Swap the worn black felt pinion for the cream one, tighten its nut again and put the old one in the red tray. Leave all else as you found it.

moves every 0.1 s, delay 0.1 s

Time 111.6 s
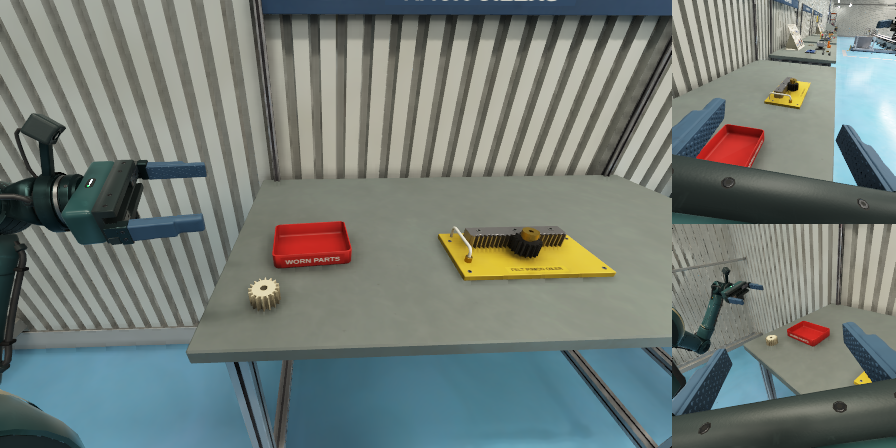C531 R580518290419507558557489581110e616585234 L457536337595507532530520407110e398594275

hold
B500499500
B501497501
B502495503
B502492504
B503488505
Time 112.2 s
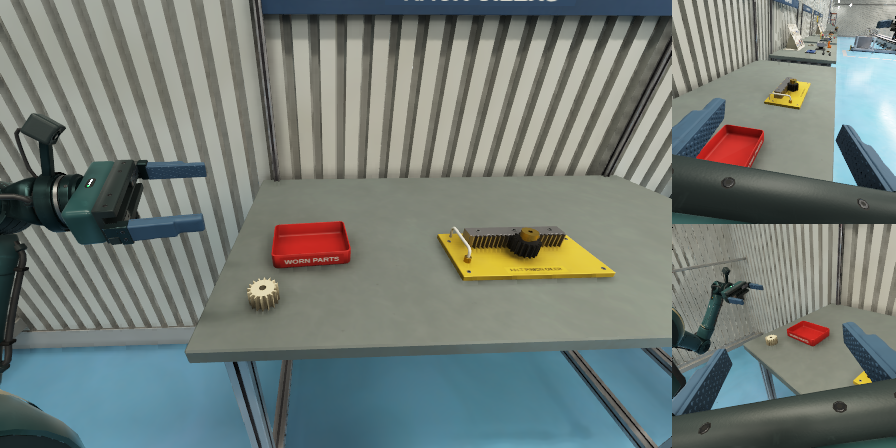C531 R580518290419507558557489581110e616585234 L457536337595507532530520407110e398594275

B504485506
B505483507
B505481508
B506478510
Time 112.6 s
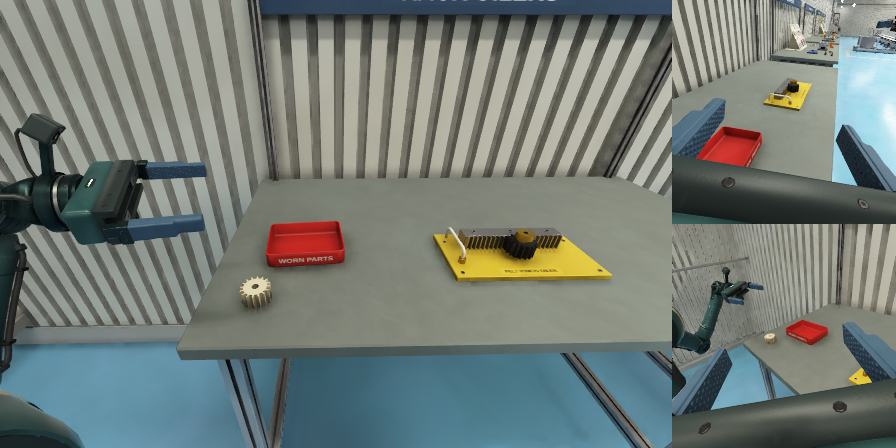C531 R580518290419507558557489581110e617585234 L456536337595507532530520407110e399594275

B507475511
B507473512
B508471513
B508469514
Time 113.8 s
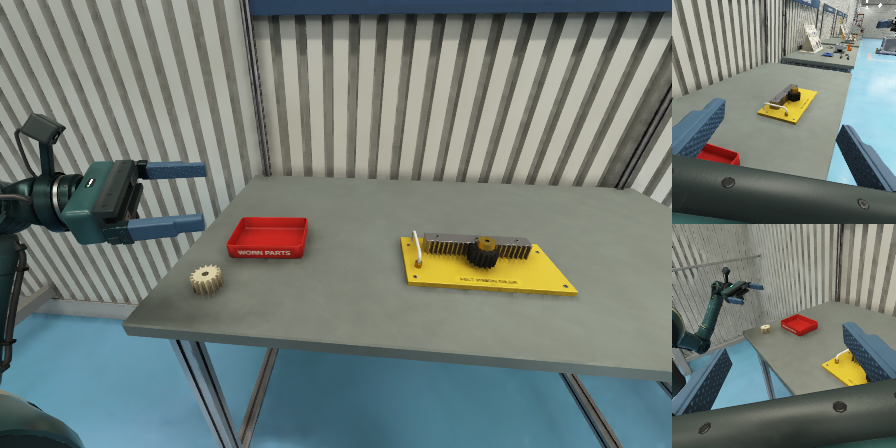C531 R580518290419507558557489581110e616585234 L457536337595507532530520407110e398594275

B512458518
B512458518
B512458518
B512459518
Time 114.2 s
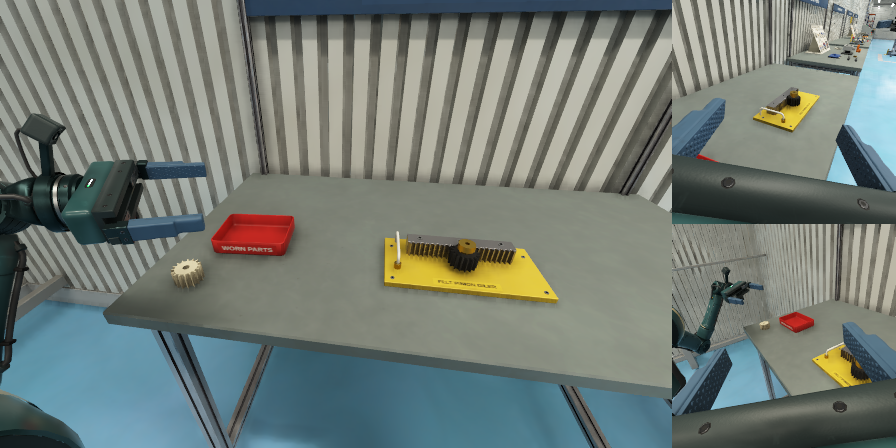C531 R580518290419507558557489581110e616585234 L457536337595507532530520407110e398594275

B511460518
B511460518
B511461517
B511461517
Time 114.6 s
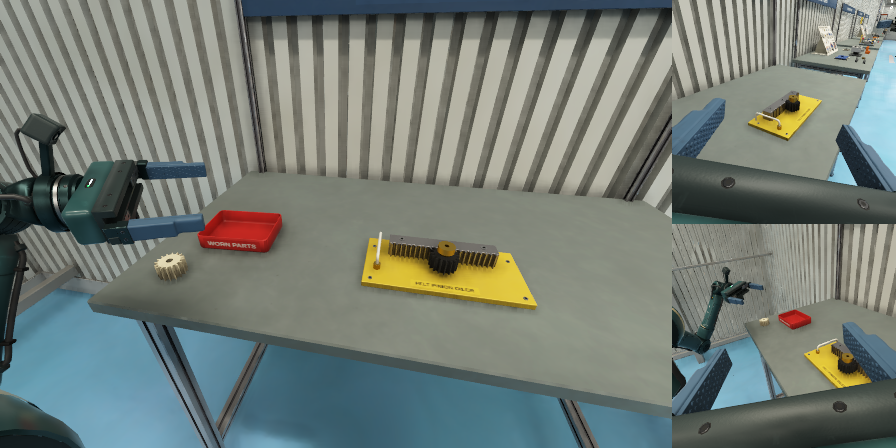C531 R580518290419507558557489582110e616585234 L456536337595507532530520407110e398594275

B510463516
B510464516
B510466515
B509467515
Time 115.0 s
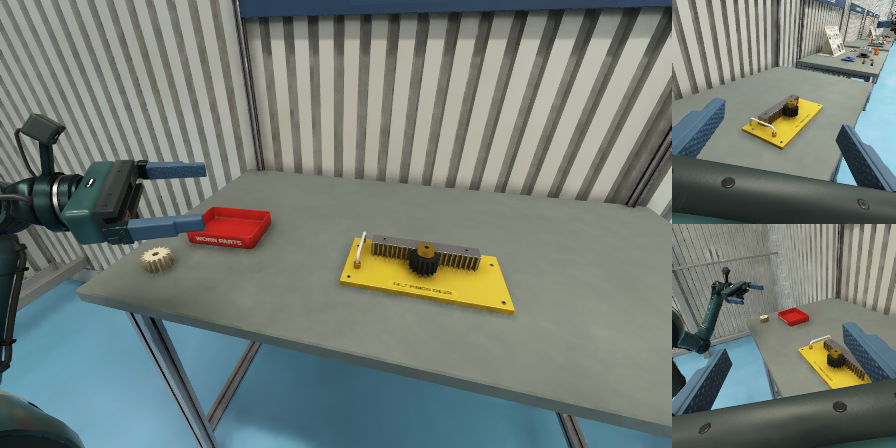C531 R580518290419507558557489581110e618585234 L457536337595507532530520407110e399594275

B508469513
B508472512
B508474511
B507476511
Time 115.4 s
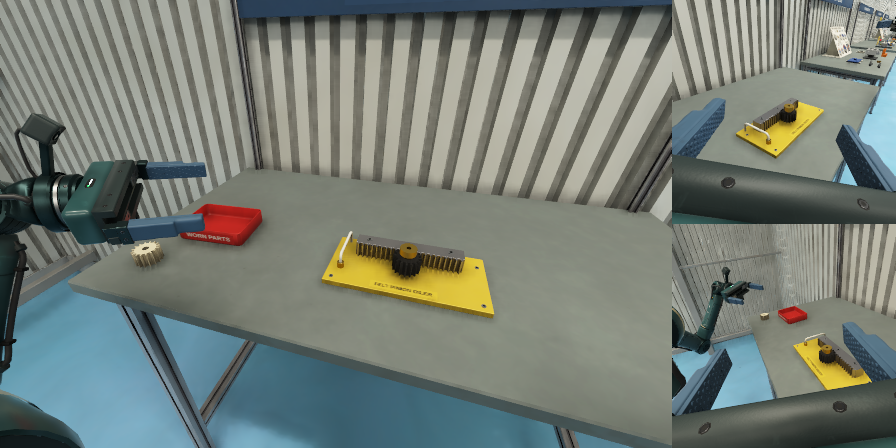C531 R580518290419507558557489582110e616585234 L456536337595507532530520407110e398594275

B506478510
B505481508
B504484507
B503486506
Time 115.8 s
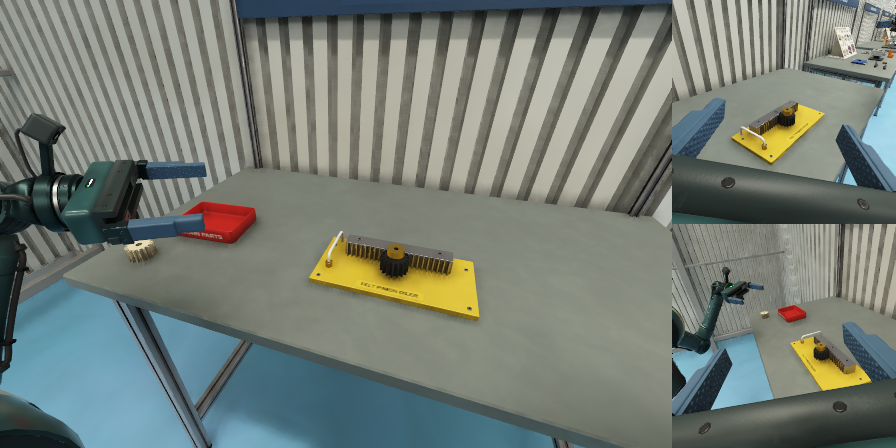C531 R580518290419507558557489582110e616585234 L456536337595507532530520407110e398594275

B503489505
B502492503
B502495502
hold
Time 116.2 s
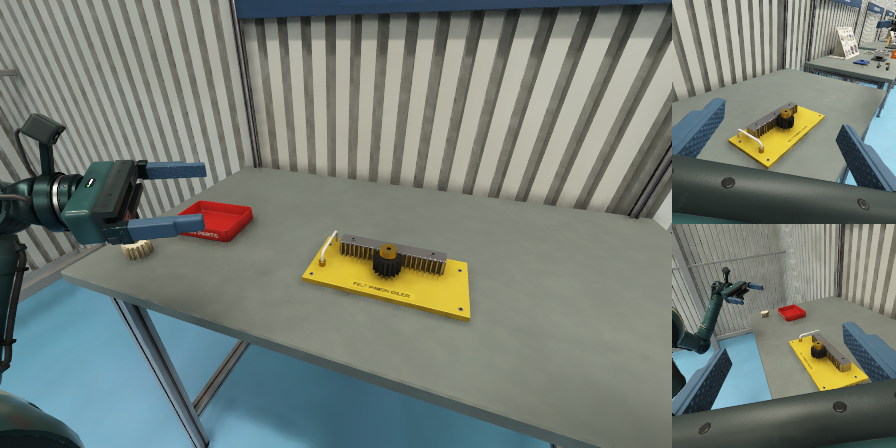C531 R580518290419507558557489582110e616585234 L456536337595507532530520407110e398594275

hold
hold
hold
hold
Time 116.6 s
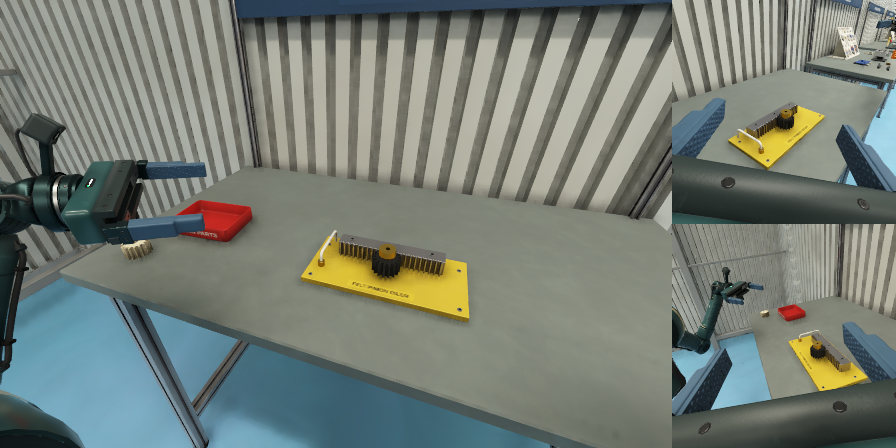C531 R580518290419507558557489581110e616585234 L457536337595507532530520407110e398594275

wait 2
L502501501501501500500
L505502503502502500500
L508503505502503500500e506502508
L511504506503505501500e509502511
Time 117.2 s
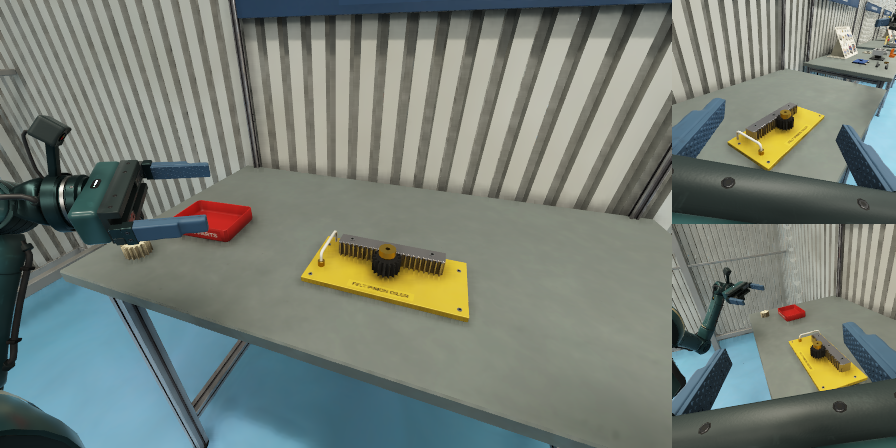C531 R580518290419507558557489581110e616585234 L458537338595506530528522406110e399594277

L515504506504506501500e510502513
L518505507505507501500e512502515
L522506508507509501500e514502518
L527506508508510502500e516500520
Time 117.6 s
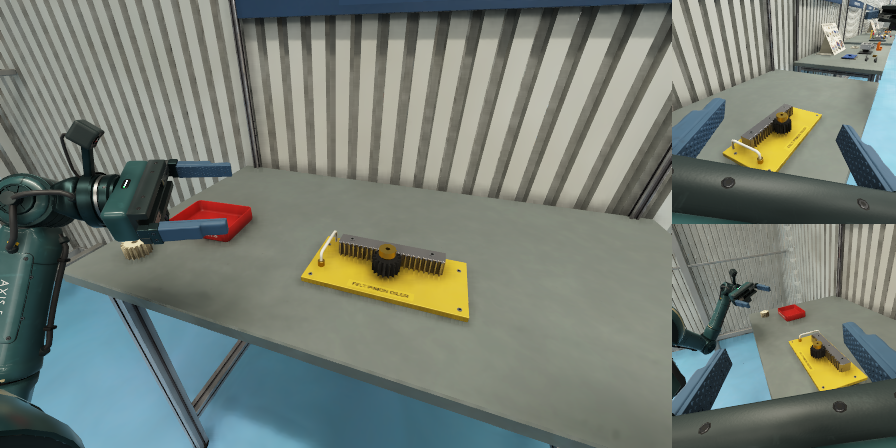C531 R580518290419507558557489581110e616585234 L464539341597506522519527406110e402595281

L532506507509511502500e518499522
L536507506510513503500e520497524
L541507505512514503500
L544506502513515504500
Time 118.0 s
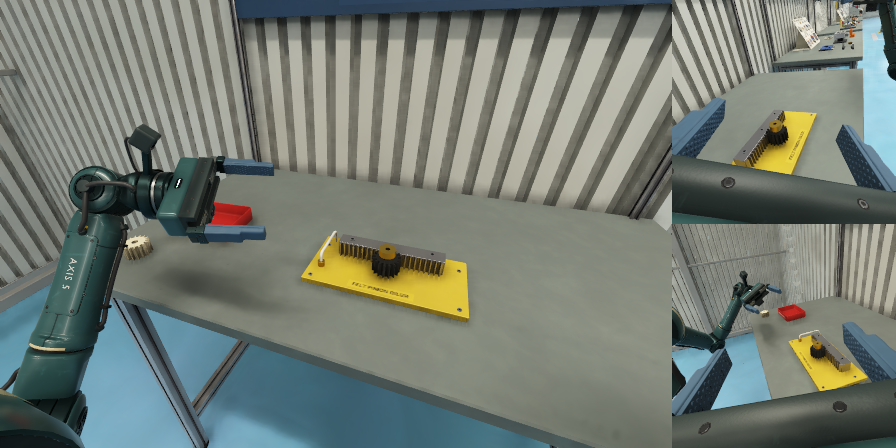C531 R580518290419507558557489581110e616585233 L478542344600508505502541409110e410594290

L548507499514516505500
L550507496516517505500e525486530
L552507493518519506500e525483530
L552508490519519507500e526478530
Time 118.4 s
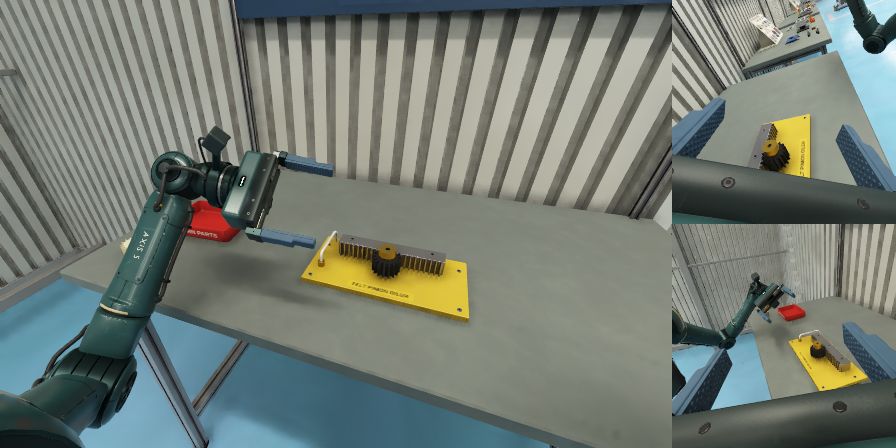C531 R580518290419507558557489581110e616585234 L498545343597516484477558422110e420590302

L552510488520520508500e527475529
L549512486521520509500e527473526
L546513485522520509500e527469525
L541515486522520510500e526466523
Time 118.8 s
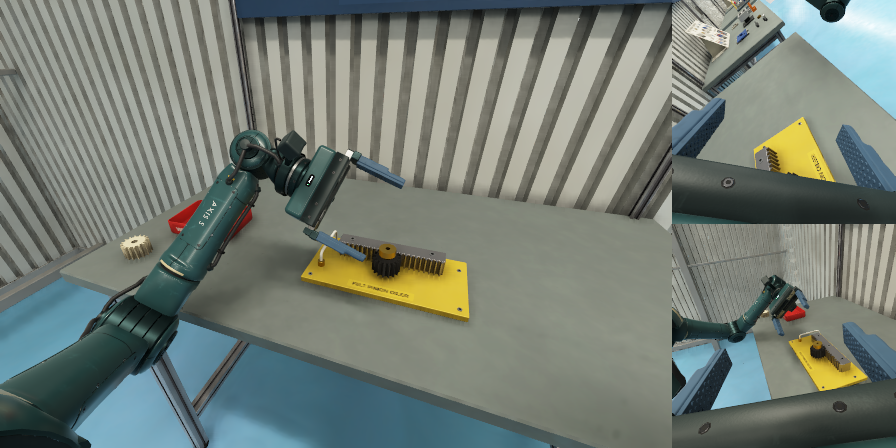C531 R580518290419507558557489581110e616585234 L520549338586536464450573452110e432580314

L535518488522520511500e525464520
L529519490523520512500e524463517
L523519493523519512500e522460515
L517519498522518513500e520462511
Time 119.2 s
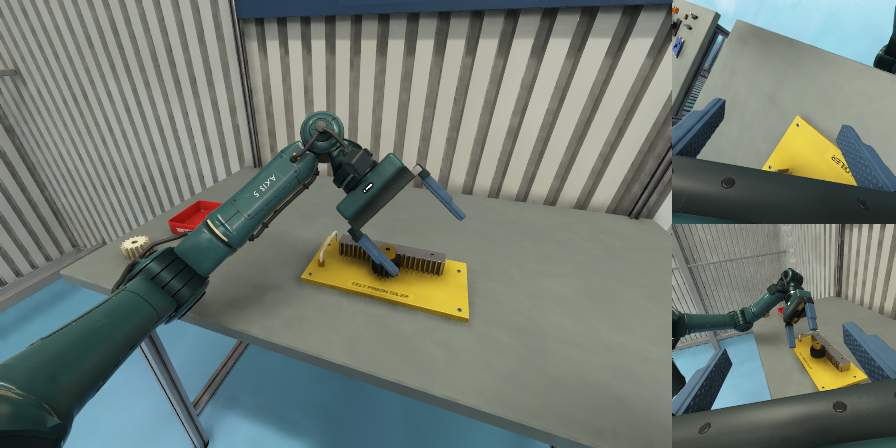C531 R580518290419507558557489581110e616585234 L534557333566561457430571494110e443565323

L511518504521517514500e521459509
L505516509521516514500e518461506
L500513513520515514500e514461503
L496510515518513513500e513464502
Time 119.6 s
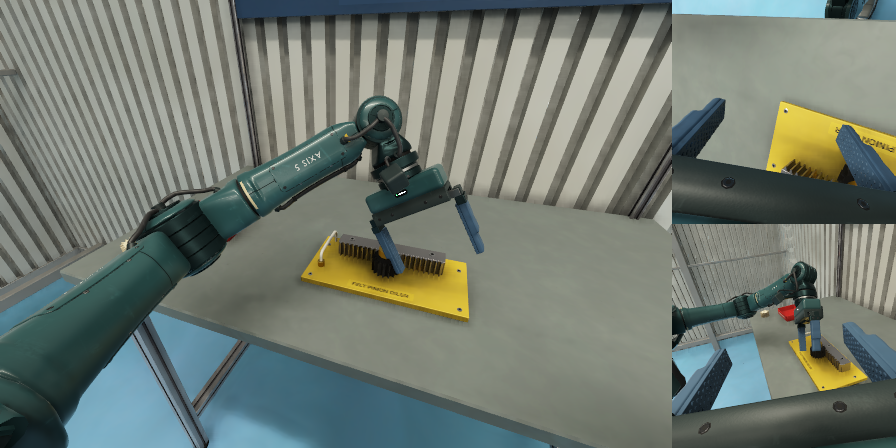C531 R580518290419507558557489581110e616585234 L538564336542584466421552532110e451549327

L493506518517511513500e511467499
L490503520515510513500e513469498
L489499521514508513500e509471496
L488496520513507512500e509474496
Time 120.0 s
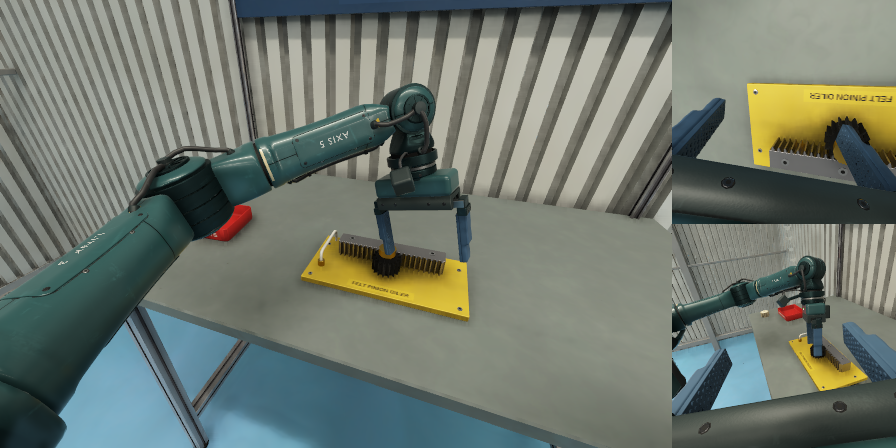C531 R580518290419507558557489581110e616585234 L534566343520596482420527554110e456535327

L488495519511506510500e507478496
L489495517509505508500e505481496
L490494514507504507500e504483496
L492495510505502506500e503486496
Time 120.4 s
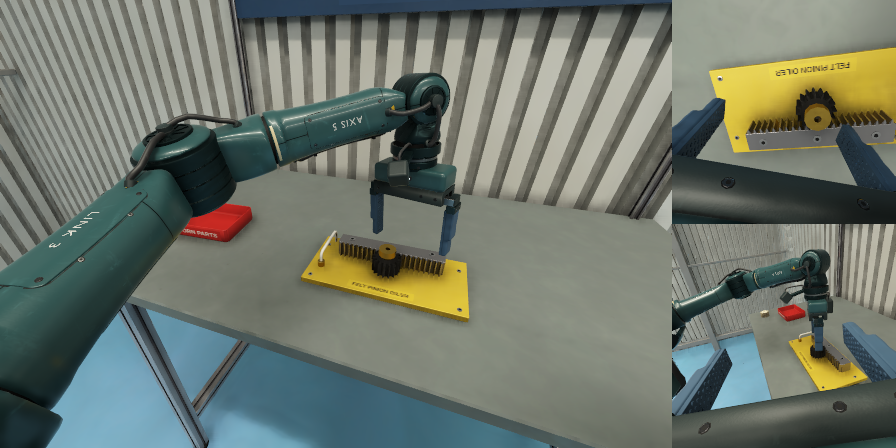C531 R580518290419507558557489581110e616585234 L529564351504600496423505564110e460523325

L494496507504501504500
L497498504
hold
L500500501
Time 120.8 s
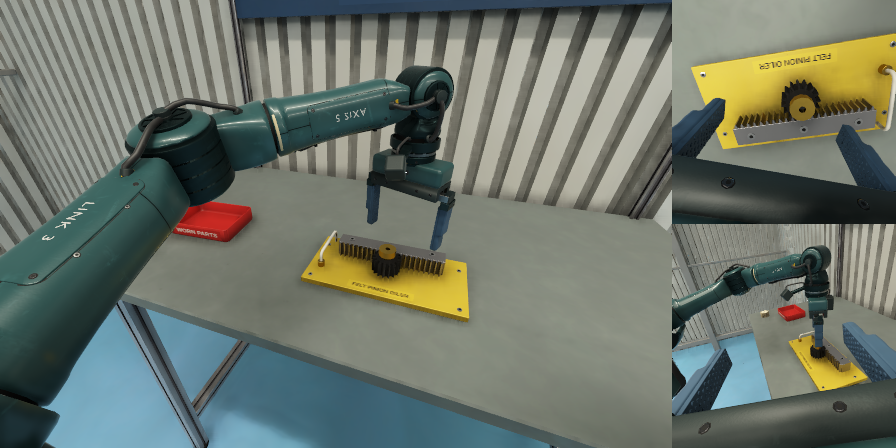C531 R580518290419507558557489581110e616585234 L527563353500600500424500565110e460521324

hold
L500500500
L499501500500500500460
L498504502500498500460
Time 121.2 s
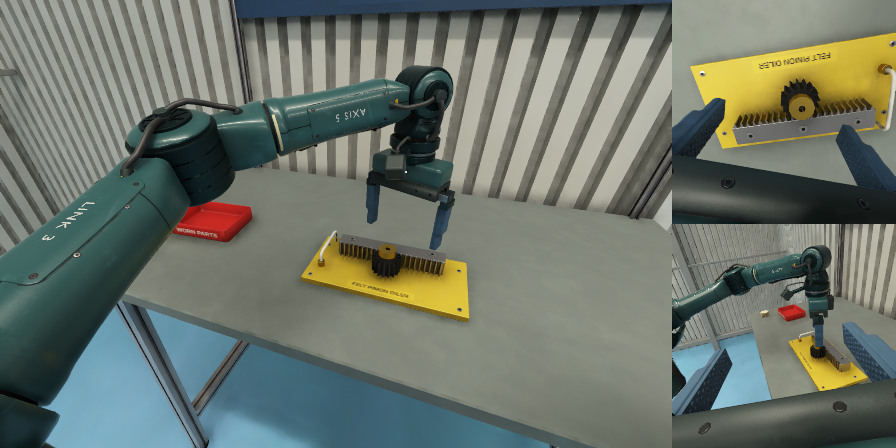C531 R580518290419507558557489581110e616585234 L527563353500600500424500565109e460521324

L495509505500496500460
L492516510500493500460
L490522512501492499460
L493524509501494499466
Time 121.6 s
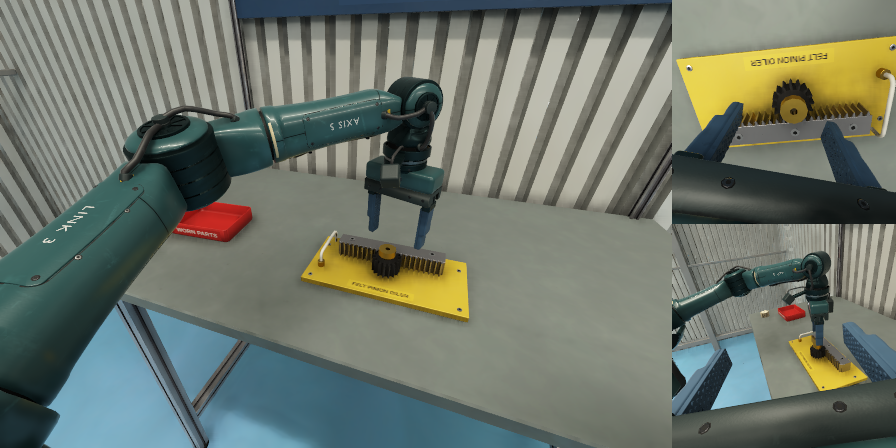C531 R580518290419507558557489581110e616585234 L525568356500600500419500559073e458523325

L496522504500497500500
L499518501
L500513500
L500506500
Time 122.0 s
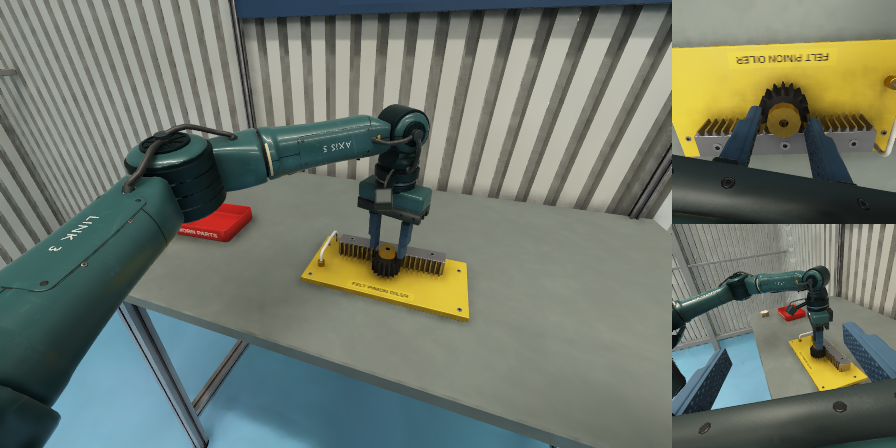C531 R580518290419507558557489581110e616585234 L523576358501600500417500555044e456527326

hold
hold
L500500500500500499460
L500500500500500499460
L500500500500500500460
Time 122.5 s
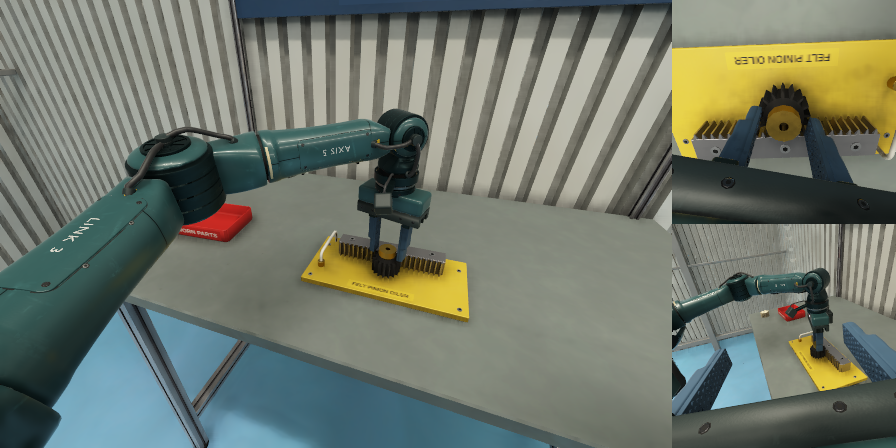C531 R580518290419507558557489581110e616585234 L523577358502600500417501555040e455528326

L500500500500500501465
hold
hold
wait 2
L500500500500488500500
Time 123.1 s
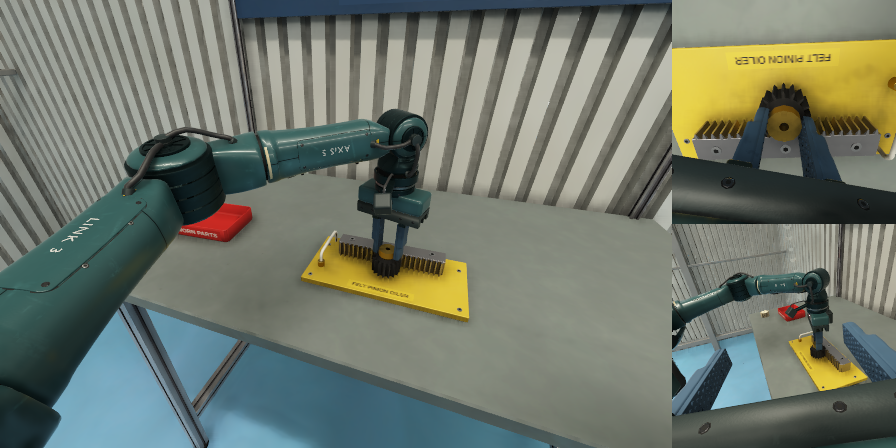C531 R580518290419507558557489581110e616585234 L523577358501600500417501555030e456528326

L500500500500477500500
L500500500500471500500
L500500500500468500500
L500500500500459500500
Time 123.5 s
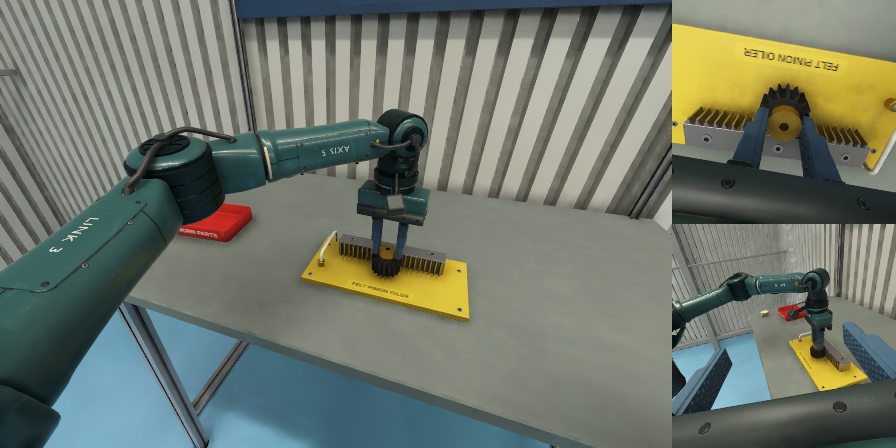C531 R580518290419507558557489581110e616585234 L523577358501600500406501533030e455528326

L500500500500449500500
L500500500500443500500
L500500500500442500500
L500500500500443500500
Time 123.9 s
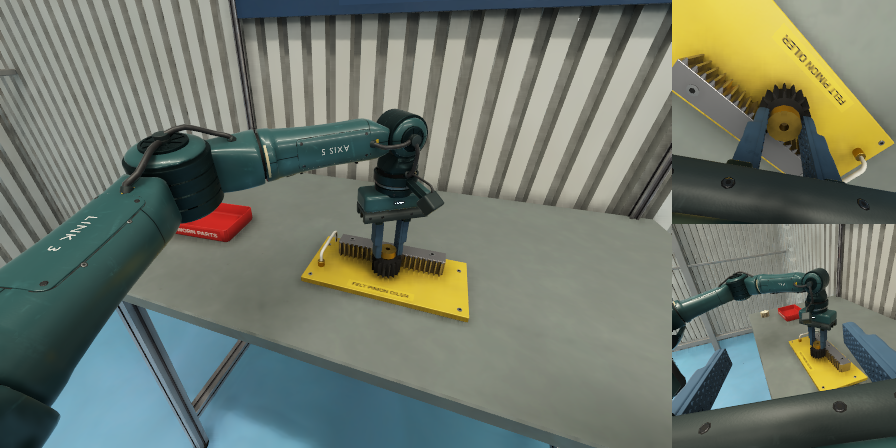C531 R580518290419507558557489581110e616585234 L523577358501600501406502466030e455527326

L500500500499443500500e502493499
L500499500499443500500
L501499500500442500500
L501499501500442500500
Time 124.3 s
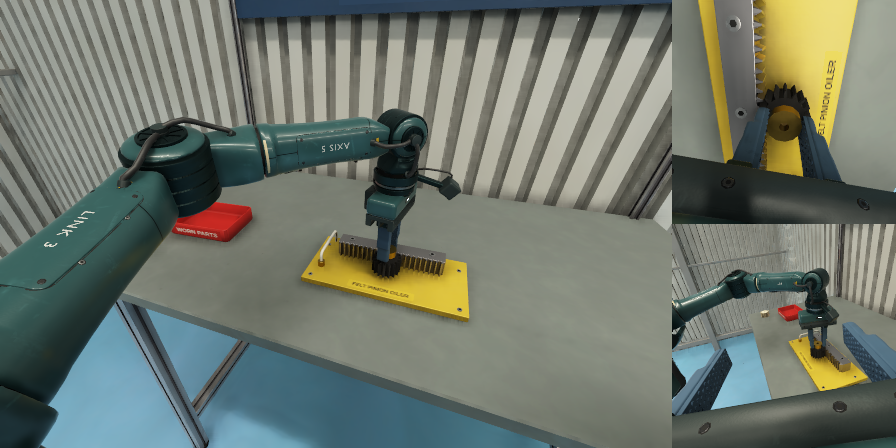C531 R580518290419507558557489581110e616585234 L523577358501600501470501405030e455525326

L501499501499442500500
L501499501499443500500
L501499501500443500500
L501499501500442500500
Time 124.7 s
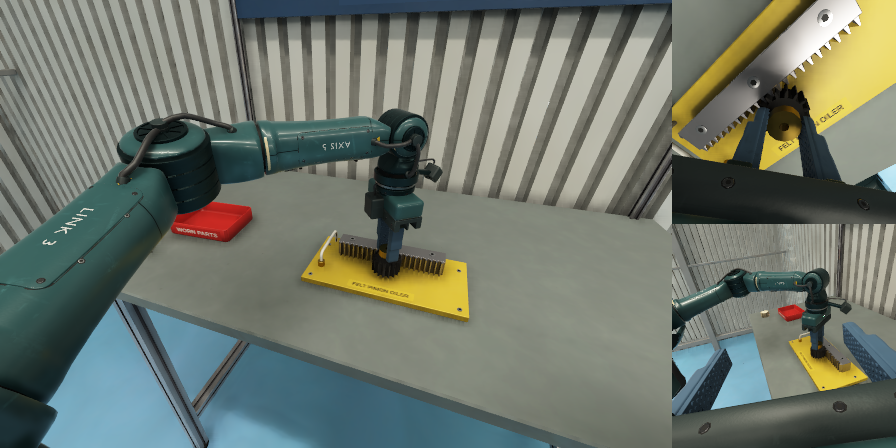C531 R580518290419507558557489581110e616585234 L523577358501600501540500408030e456524325

L501499501500443500500
L500499501500443500500
L500499501500443500500e501492498
L500499502500442500500
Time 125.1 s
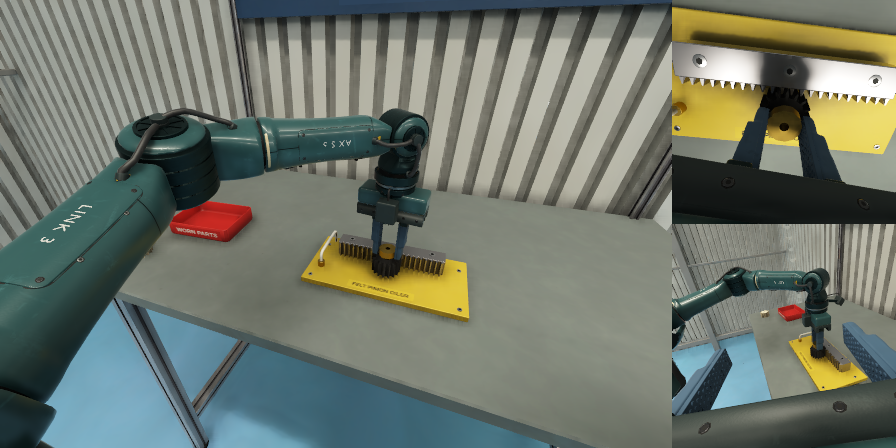C531 R580518290419507558557489581110e616585234 L523577358501600501594499467030e456523325

L500498502500442500500
L500498502500443500500
L500498502500442500500
L500498502500443500500
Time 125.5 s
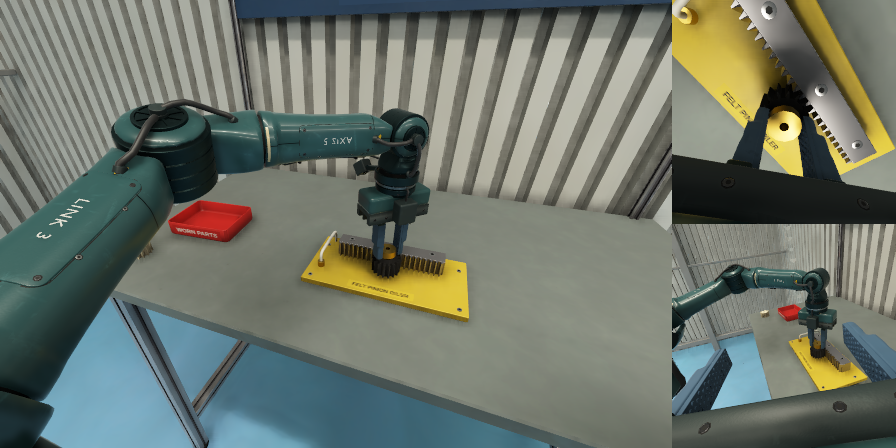C531 R580518290419507558557489581110e616585234 L524577358501600500583499555030e457519324

L499498501500444500500
L499498501500454500500
L499498501500466500500
L499498501500481500500
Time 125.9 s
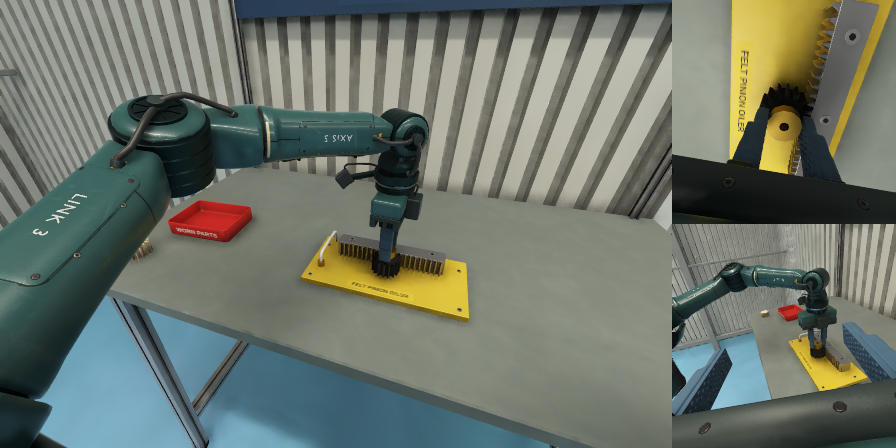C531 R580518290419507558557489581110e616585233 L524577358501600500532499595030e457518324

hold
hold
hold
L500500500
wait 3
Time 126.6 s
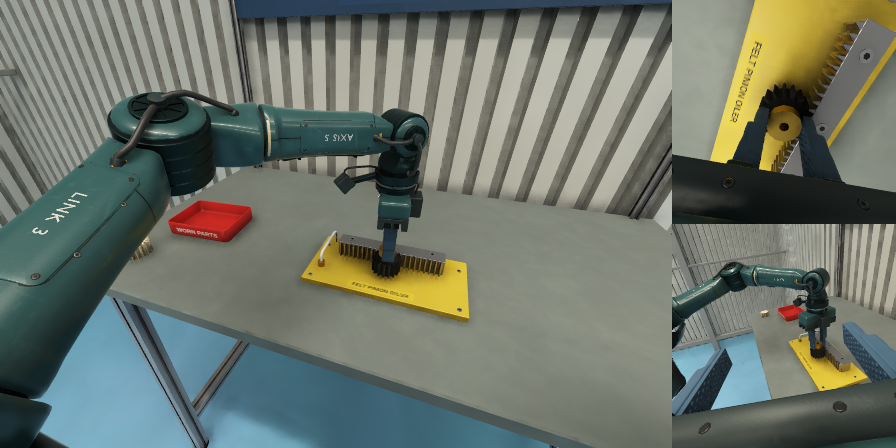C531 R580518290419507558557489581110e616585234 L524577358501600500515499599030e457518324

L499499501500504500510
L499498501500510500500
L499499500500522500500
L500500500500534500500
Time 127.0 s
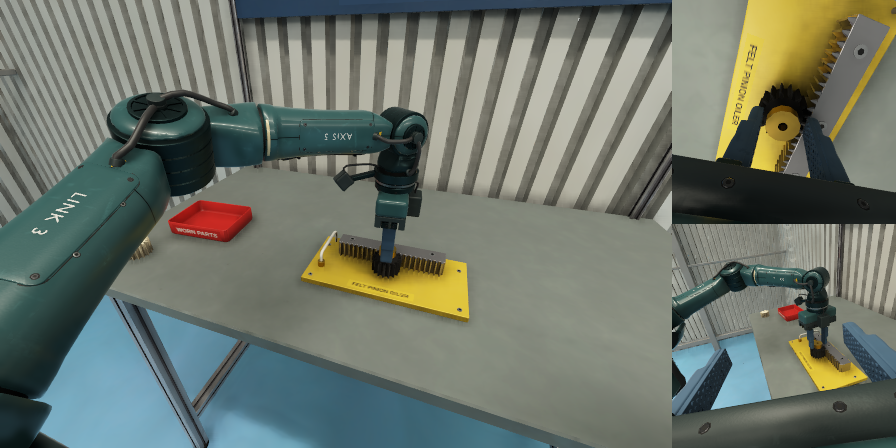C531 R580518290419507558557489581110e616585234 L523576358501600500525499597040e457518324

L500501500500545500500
L500500500500553500500
L500500500500557500500
L500500500500558500500
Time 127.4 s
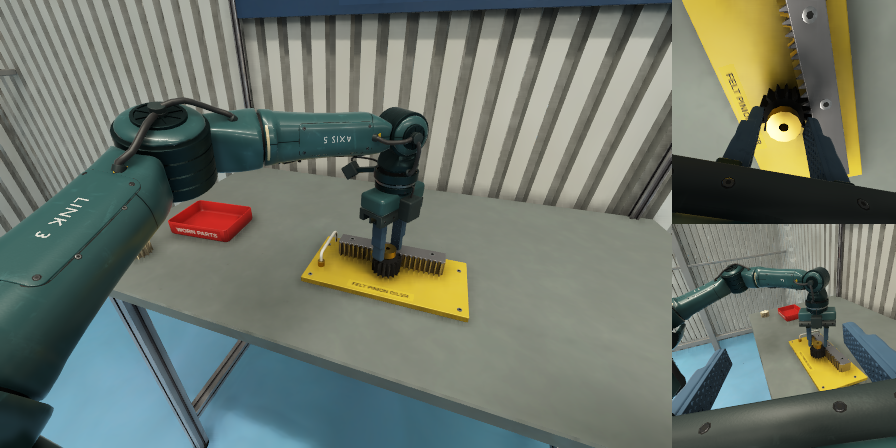C531 R580518290419507558557489581110e616585234 L523576358501600500580499560040e456520324

L500500500500558500500
L500500500501559500500
L500501500500558499500
L500501500500558500500
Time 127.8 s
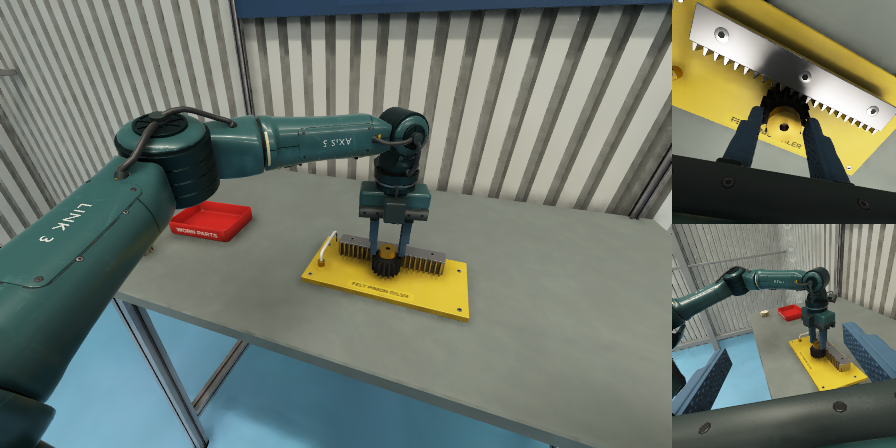C531 R580518290419507558557489581110e616585234 L523576358501600501598499480040e456522325

L500500500500558500500
L500500500500558500500
L500500500500558500500e500501500
L500500500500558500500
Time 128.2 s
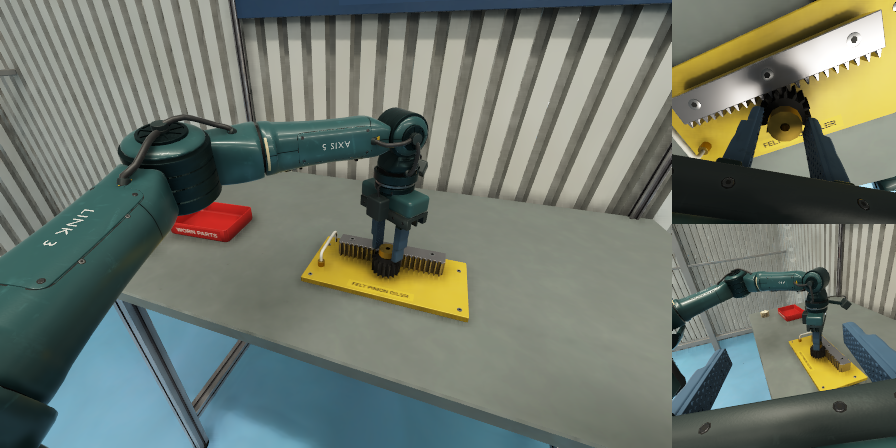C531 R580518290419507558557489581110e616585234 L523577358501600500551500414040e456525325

L501500500500558500500
L501500500500558500500
L500500500500558500500
L500500500500558500500
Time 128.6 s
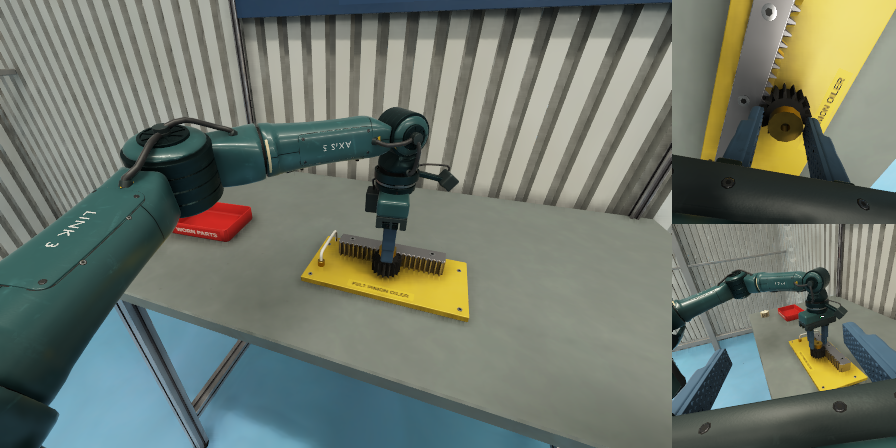C531 R580518290419507558557489581110e616585234 L524576358501600501471501404040e456525326

L500501500500558500500
L500501500500559500500
L500500500500559500500
L500500500500558500500
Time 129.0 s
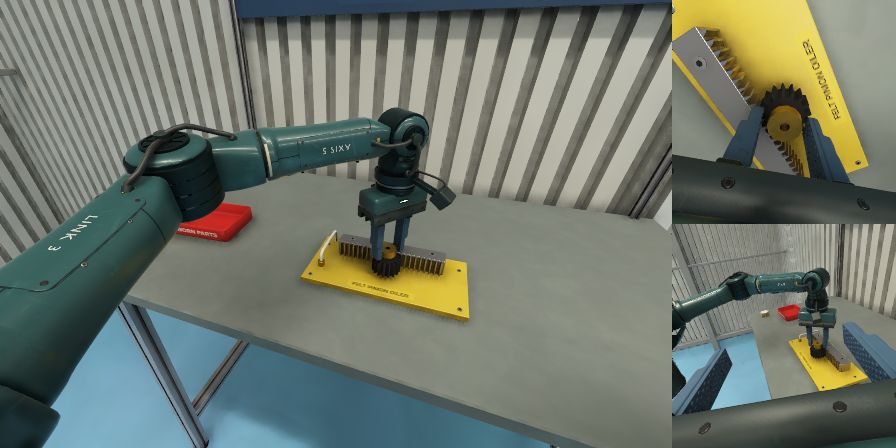C531 R580518290419507558557489581110e616585234 L523577358501600501409501458040e456527326

L500500500500558500500
L500501500500557500500
L500500500500551500500e500499500
L500500500500541500482
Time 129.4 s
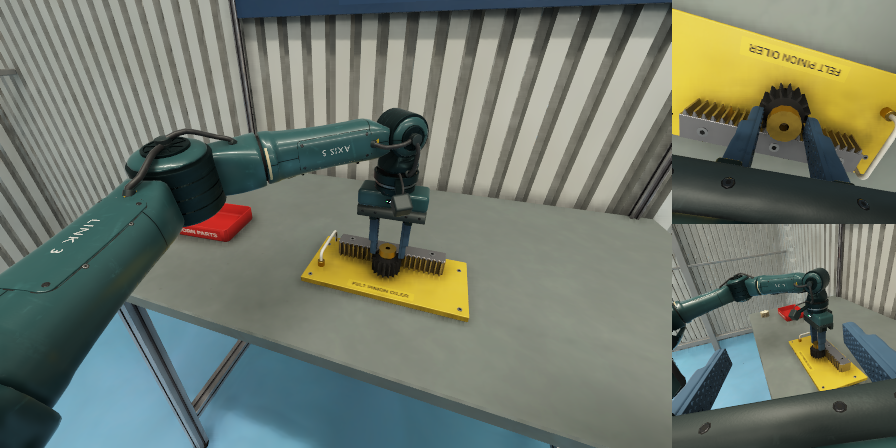C531 R580518290419507558557489581110e616585234 L523577358501600501407501537040e456529326

L500499500500520500500
L500501500500500500500
L499500500500480500500
L499500500500466500500
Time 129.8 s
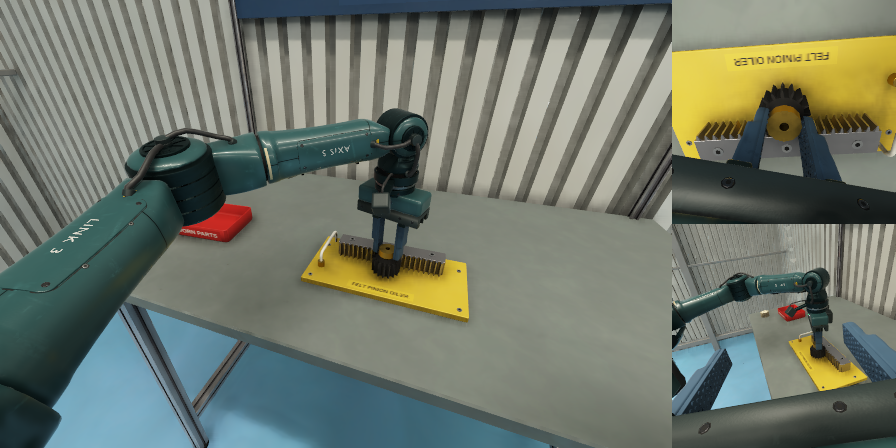C531 R580518290419507558557489581110e616585234 L523577358501600501417501555031e456529326

L500500500500454500500
L500500500500446500500
L500500500500443500500
L500500500500442500500
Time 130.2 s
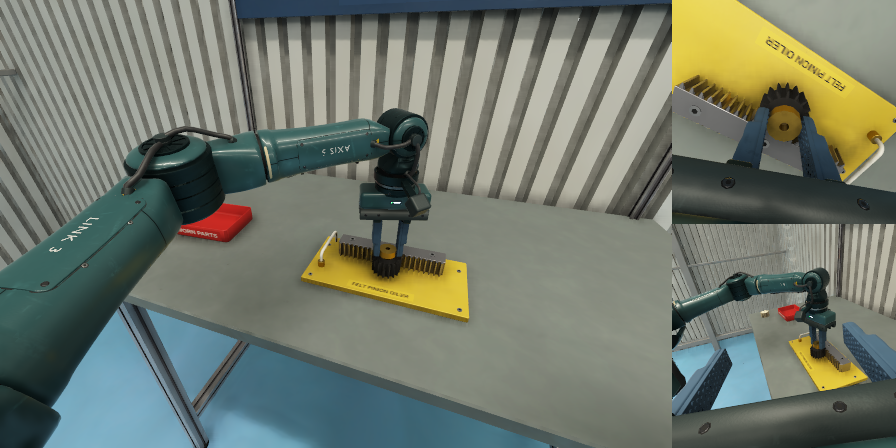C531 R580518290419507558557489581110e616585234 L523577358501600501402501480030e456528326

L500500500500442500500
L500500500500442500500e501494499
L500499500500441500500
L500499500500441500500
